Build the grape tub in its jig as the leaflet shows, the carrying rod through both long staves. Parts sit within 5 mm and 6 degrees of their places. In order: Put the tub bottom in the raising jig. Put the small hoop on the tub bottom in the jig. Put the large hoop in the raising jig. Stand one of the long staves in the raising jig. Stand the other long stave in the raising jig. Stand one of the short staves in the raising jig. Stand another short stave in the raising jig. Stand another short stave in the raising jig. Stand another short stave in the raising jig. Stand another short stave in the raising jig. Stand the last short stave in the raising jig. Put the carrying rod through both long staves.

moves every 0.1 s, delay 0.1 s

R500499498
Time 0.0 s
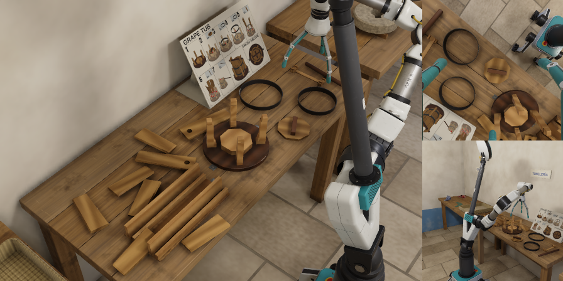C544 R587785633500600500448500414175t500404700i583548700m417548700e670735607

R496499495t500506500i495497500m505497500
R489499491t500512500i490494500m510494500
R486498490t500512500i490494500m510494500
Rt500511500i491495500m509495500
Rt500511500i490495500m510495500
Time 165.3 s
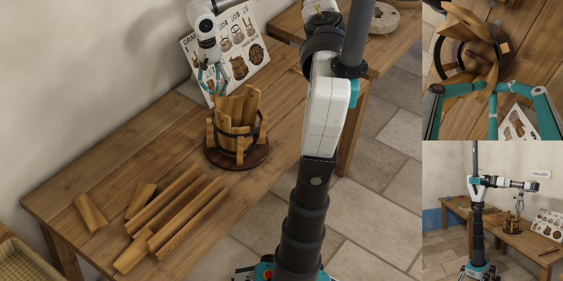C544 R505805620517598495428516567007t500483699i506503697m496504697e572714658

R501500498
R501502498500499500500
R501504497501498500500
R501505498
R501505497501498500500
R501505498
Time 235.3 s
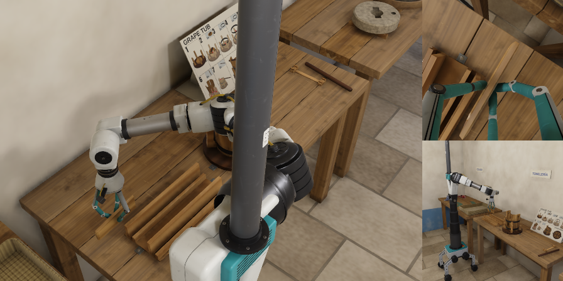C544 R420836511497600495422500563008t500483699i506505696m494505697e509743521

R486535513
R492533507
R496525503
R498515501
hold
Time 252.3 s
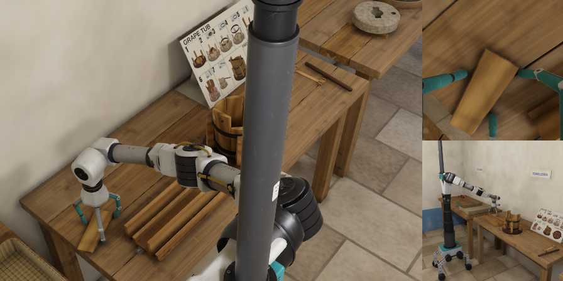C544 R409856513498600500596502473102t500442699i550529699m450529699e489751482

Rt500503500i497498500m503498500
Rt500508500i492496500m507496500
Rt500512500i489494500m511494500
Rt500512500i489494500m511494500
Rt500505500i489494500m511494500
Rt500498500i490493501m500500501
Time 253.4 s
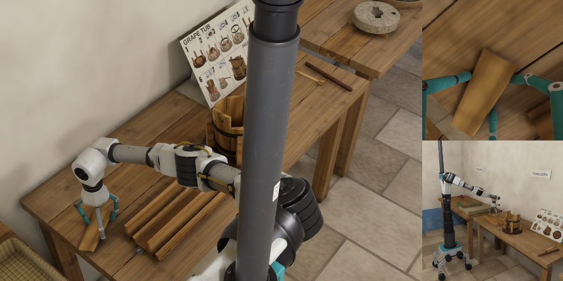C544 R409856514498600501596502473070t500454699i532520699m465521698e489751482

Rt500517498i483489496m518488497
Rt500518497i483489496m518489496
Rt500514498i489493498m511493498
Rt500507500i496497501m503498501
Rt500501502i502501503m497501503
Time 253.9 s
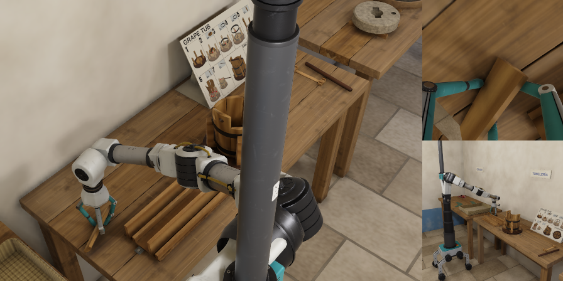C544 R409857513498600501596502473017t500478696i509506695m489506695e489751482

Ri503501502m496502502
Rt500503501i499499501m501499501
Rt500506499i496497499m505498499
Rt500507499i494496499m507496499
Rt500508498i493495498m507496498
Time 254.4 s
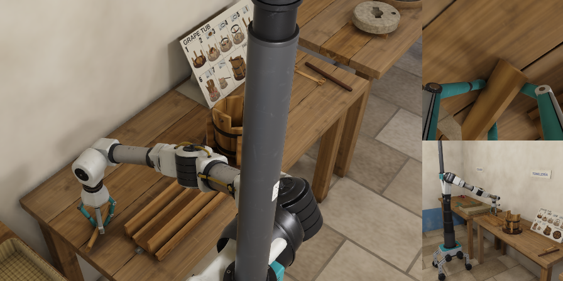C544 R409857513498600501596502473012t500482698i508505696m491506696e489751482

Rt500508498i492495498m507496498
Rt500506499i496497499m503498499
Rt500503500i500499501m500500501
Rt500501501i502499501m497501502
Rt500499501i503500502m496501502
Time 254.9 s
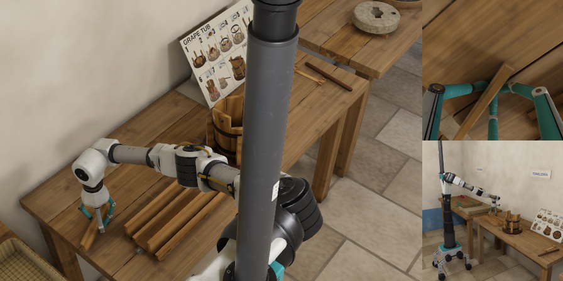C544 R409857513498600500596502473008t500484698i505505697m493505697e489751482

Ri504500501m496501501
R501498498t500500501i502500501m498500501
Ri502500501m499501501
hold
hold
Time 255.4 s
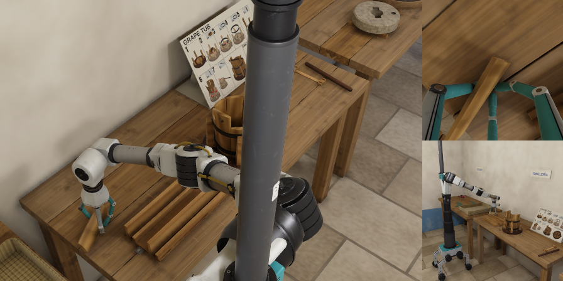C544 R409856513498600501596502473013t500483699i508506699m489506699e489751483

Ri501500500m499501500
Rt500500499
R501497499t500499500i503500501m498501501
R501494499t500495500i507503501m494503501
R501489500t500492500i512506501m490506501
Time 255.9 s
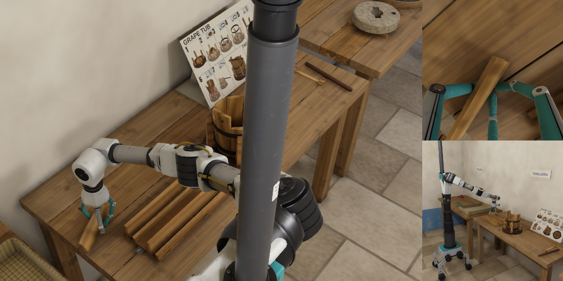C544 R410856513498600500596502473019t500481699i511507699m487508699e490751483

R501483501t500493500i512507500m490505500
R501481501t500496500
R501483501
R501487501
R502492504
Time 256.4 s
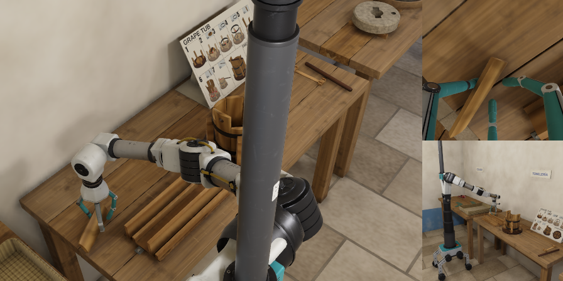C544 R410850514498600501596502473040t500474699i523514699m477513699e492749485

R503496509
R505498514
R505498515
R505498513
R504498509
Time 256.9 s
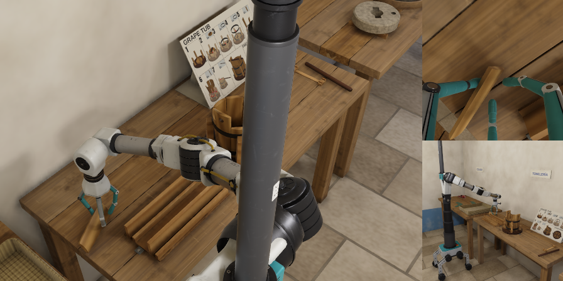C544 R411850519498600500596502473040t500474699i523514699m477513699e491748486

hold
hold
hold
hold
R503501498500501499500i499499500m501500500
R505503498t500505499i494496499m507497499
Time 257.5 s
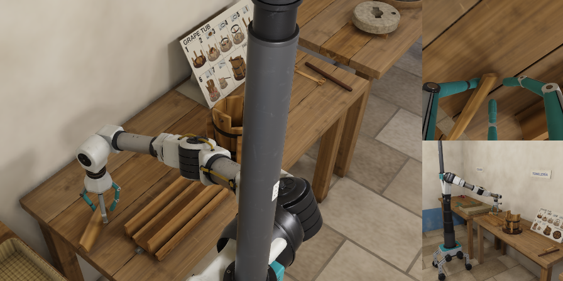C544 R412850521498600500596502472039t500474699i523513699m478513699e491747486

R507505498500502498500t500502500i498499500m502499500
R508505499t500502499i497498499m503498499
R506503499t500500501i501501501m498501501
hold
R502499498
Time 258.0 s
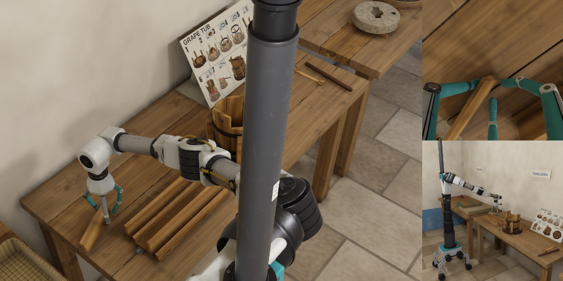C544 R414852521500600500596500471035t500476700i521512700m480512700e491748485

Rt500503500i497498500m503499500
Rt500508500i492495500m508496500
Rt500513500i489494500m511494500
Rt500503499i497498499m503498499
Rt500505497i493495496m506496497
Rt500510495i488491494m511493494
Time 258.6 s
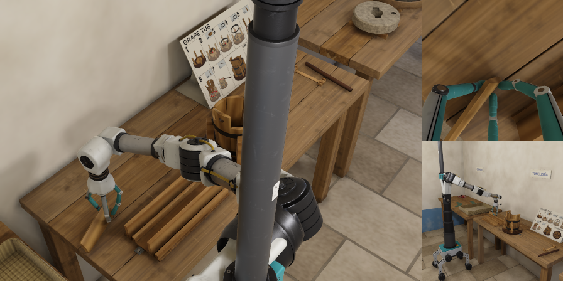C544 R414852521500600500596500471017t500483699i512509699m489507699e491748486

Rt500512495i486490494m513492494
Rt500514496m510491496
Rt500514496i494491497m506491497
Ri495491497
Rm506490497
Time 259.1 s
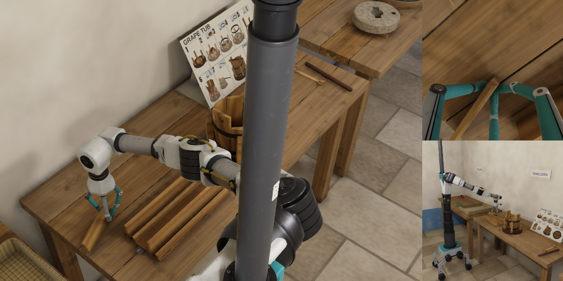C544 R414852521500600500596500471008t500485699i505507697m494506697e491748486

Rt500513496i496490497m505490497
hold
R500497498t500510497i500492499m501491498
R500494497t500509498i503494501m498493500
R500488496t500507498i505495501m496494500
R500480494t500507498i505496501m495496501
R498473490t500506498i505497500
R496466485m497497500
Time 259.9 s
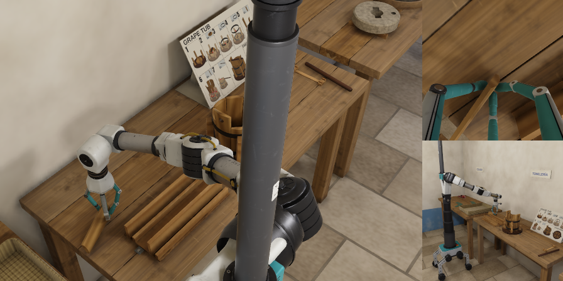C544 R414846519500600501596500471013t500484699i509507698m490506698e494747488

R495461480t500505499i504498501m498498500
R492458473
R491458467e504493506
R489460460i501498500e500494503
R487464457m501497499
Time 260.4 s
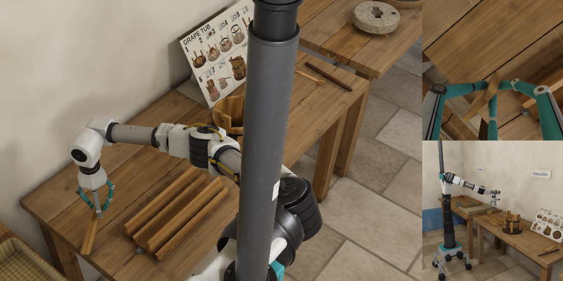C544 R410830508500600501596501471016t500484699i512507699m488507699e498743492

R487469456i500499499
R488472460
R491474468t500504499i499499500
R494476478
R497481487
